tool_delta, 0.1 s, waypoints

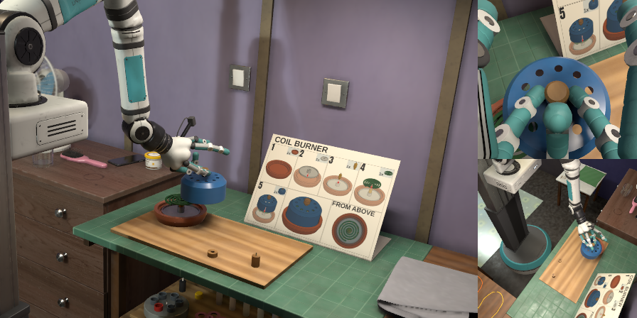R -73 498 1536, 69 55 47, -4 67 -74, 71, tips 0 -90 147, 86 -28 147, 11 15 152, 13 -17 93, -19 -7 152. Camera 693, 2 29 96, 100 -7 0

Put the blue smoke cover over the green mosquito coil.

R442479481504495496485t500500500i500500500m494494497r500500500l508503497
